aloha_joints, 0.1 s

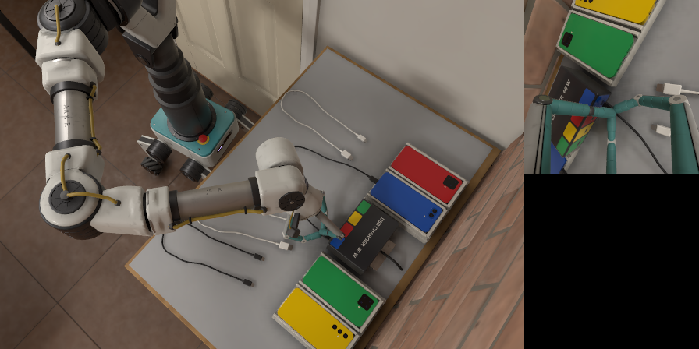R joints 97 53 -96 95 -114 67 58, 692 -256 6, 47 -8 -88, -87 15 -48, 1, tips 0 0 163, 9 5 167, -9 5 167. Torso joints 263. Camera 718 -478 955, -24 28 -93, 85 52 -6
[1.696, 0.917, -1.682, 1.659, -1.995, 1.177, 1.014, 0.00, 0.000, 0.000, 0.163, 0.009, 0.005, 0.167, -0.009, 0.005, 0.167, 0.263]

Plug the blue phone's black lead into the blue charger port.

[1.695, 0.906, -1.679, 1.631, -1.988, 1.171, 0.998, 0.00, 0.000, 0.001, 0.163, -0.003, -0.002, 0.161, 0.002, -0.001, 0.161, 0.263]
